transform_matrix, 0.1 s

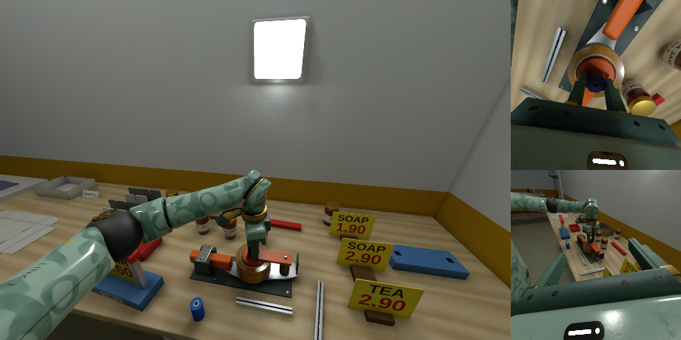R 359 -299 1151, 49 86 -14, 85 -44 28, 110. L 550 87 921, 0 0 -100, 95 32 0, 32. Base. Camera 178 15 1356, 89 16 -42, 18 -98 0
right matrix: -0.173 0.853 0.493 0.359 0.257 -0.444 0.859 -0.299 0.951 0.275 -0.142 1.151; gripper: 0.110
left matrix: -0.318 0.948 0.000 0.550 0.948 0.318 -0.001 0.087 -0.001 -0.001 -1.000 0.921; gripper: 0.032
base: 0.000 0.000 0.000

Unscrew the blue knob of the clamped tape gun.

right matrix: -0.173 0.853 0.493 0.359 0.258 -0.443 0.858 -0.298 0.951 0.276 -0.143 1.152
left matrix: -0.318 0.948 0.001 0.550 0.948 0.318 -0.009 0.090 -0.009 -0.002 -1.000 0.922; gripper: 0.050
base: 0.000 0.000 0.001
